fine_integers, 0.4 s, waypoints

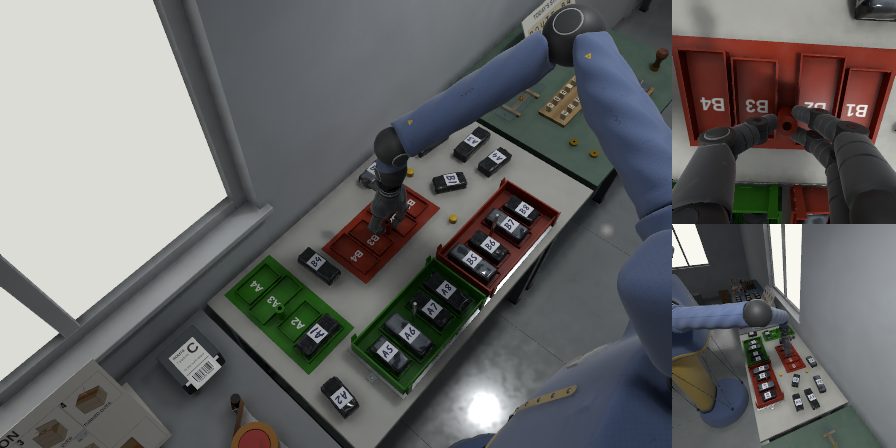R 761 -173 54, 5 -1 -100, 11 -99 2, 15, tips 0 -19 176, 15 19 178, -15 18 178. Base. Camera 153 425 1402, 44 -31 -84, -64 -76 -6
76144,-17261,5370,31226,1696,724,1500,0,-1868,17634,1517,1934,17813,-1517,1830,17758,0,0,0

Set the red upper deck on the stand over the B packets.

75458,-18104,11982,31222,46,882,0,0,56,16823,1517,254,17179,-1517,514,17246,1,0,0
